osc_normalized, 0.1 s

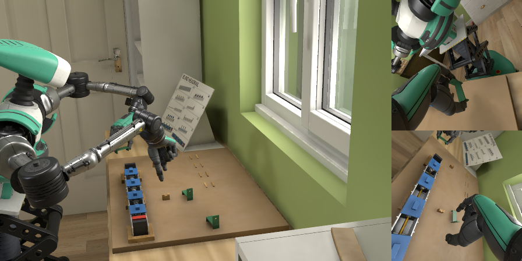R 524 -204 139, 16 -4 -99, 26 97 0, 41, tips 15 9 125, 15 85 126, 6 44 74, -10 40 66, -21 39 59. L 412 197 96, -6 -19 -98, 88 46 -14, 31, tips 15 -14 124, 14 -77 125, 6 -44 63, -10 -42 56, -22 -41 51. Base. Camera 387 -1554 686, 17 94 -30, 98 -19 -4

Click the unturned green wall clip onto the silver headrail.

[0.000, 0.000, 0.000, 0.000, 0.000, 0.000, 0.15, 0.000, 0.000, 0.000, 0.000, 0.000, 0.000, 0.000, 0.000, 0.000, 0.000, 0.000, 0.000, 0.000, 0.000, 0.000, 0.038, -0.063, 0.029, 0.010, 0.001, 0.193, 0.65, 0.000, 0.000, 0.000, 0.000, 0.000, 0.000, 0.000, 0.000, 0.000, 0.000, 0.000, 0.000, 0.000, 0.000, 0.000, 0.000, 0.000, 0.000]
